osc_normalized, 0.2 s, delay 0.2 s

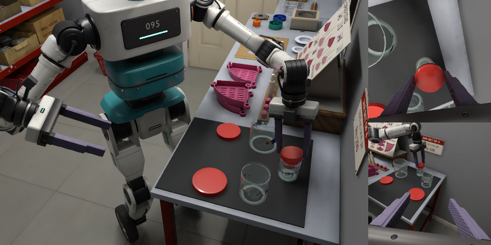R 417 -288 282, 42 78 -46, 88 -47 1, 91. L 590 224 107, 19 -1 -98, 86 49 16, 67. Base. Camera 1070 -412 814, -69 38 -62, 51 86 -4

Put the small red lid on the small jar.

[0.000, 0.000, 0.000, 0.000, 0.000, 0.000, -0.42, 0.014, -0.002, -0.025, 0.007, 0.130, -0.001, 0.10, 0.000, 0.000, 0.000]
